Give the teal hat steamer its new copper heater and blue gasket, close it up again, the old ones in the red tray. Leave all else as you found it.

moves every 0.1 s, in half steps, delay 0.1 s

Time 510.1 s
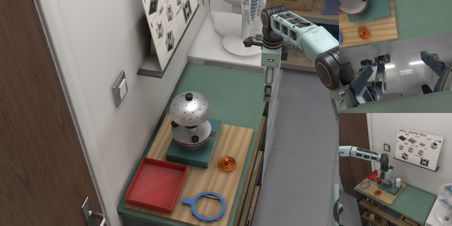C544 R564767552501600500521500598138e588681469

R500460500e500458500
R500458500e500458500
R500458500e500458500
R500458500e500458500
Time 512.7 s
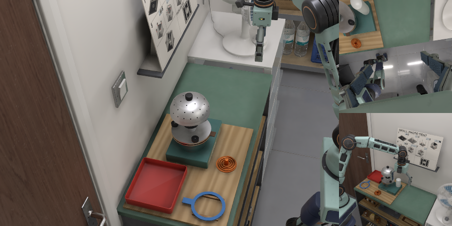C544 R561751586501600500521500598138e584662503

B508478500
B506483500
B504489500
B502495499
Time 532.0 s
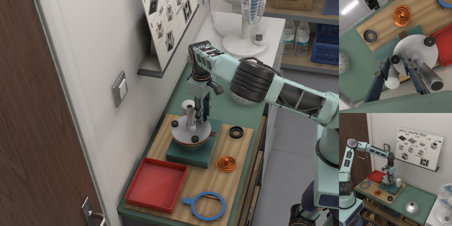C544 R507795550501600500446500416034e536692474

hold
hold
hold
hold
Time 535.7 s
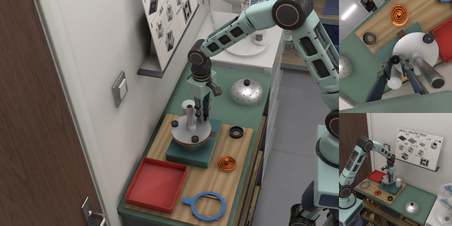C544 R507795549501600500439500421025e568670519

R500500503500502500511
hold
hold
hold
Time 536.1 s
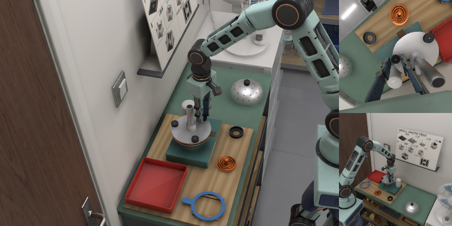C544 R507795550500600500439500421036e568670519

R501502498500526500500
R501502498500572500500
R500500497500606500500
R500500500500616500500
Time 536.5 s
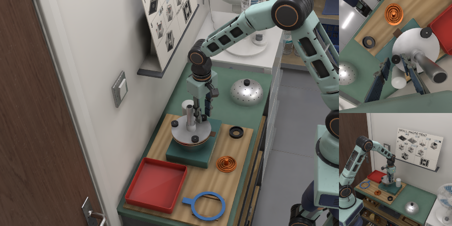C544 R507795550500600500421500439036e567670518

R500500500500616500500
R500500500500616500500
R500500500500616500500
R500500500500616500500
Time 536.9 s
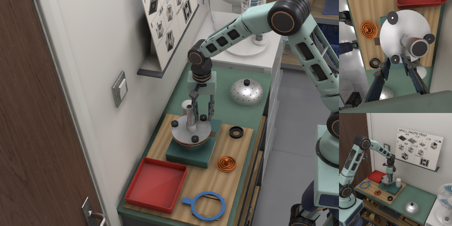C544 R507795550500600500403500522036e564669512

R500500500500616500500
R500500500500616500500e479504469
R500500500500616500500
R498500499500616500500
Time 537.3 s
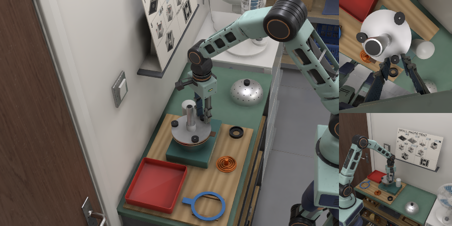C544 R507795550500600500456500590036e560670506

R501500498500616500500
R501500498500616500500
R500500500500616500500
R499502502500616500500e476514469
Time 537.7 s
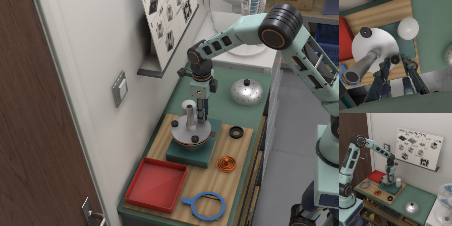C544 R507795550501600501531499595036e556671500

R500502500500616500500
R500500500499616502500
R500500500500616500500e477516467
R500500500500614500500
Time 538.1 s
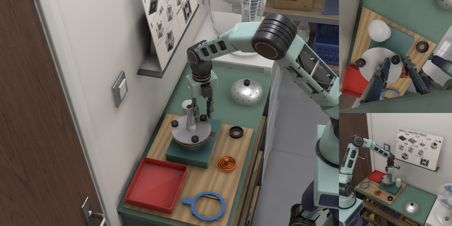C544 R507795550501600500597499526036e552674493

R498500499500614500500
R502500501500616500500e476524466
R500500500500616500500
R500500497500618500500
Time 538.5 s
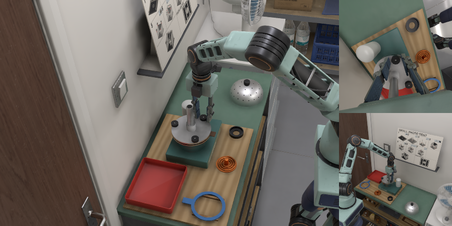C544 R507795550501600500582500442036e546678486

R500500500500616500500
R502502501500616500500e473532469
R500502500500614500500
R500500500500614500500
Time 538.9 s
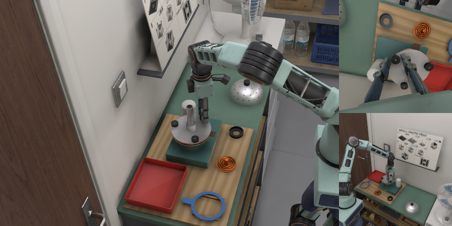C544 R507795550501600500506500400036e541685479

R500500500500604500500
R500500500500580500500e483528482
R500500500500550500464
R500500500500520500500
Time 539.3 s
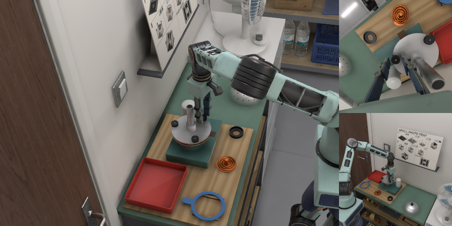C544 R507795550501600500436501423036e537691474

hold
R500500500500500500500
hold
hold
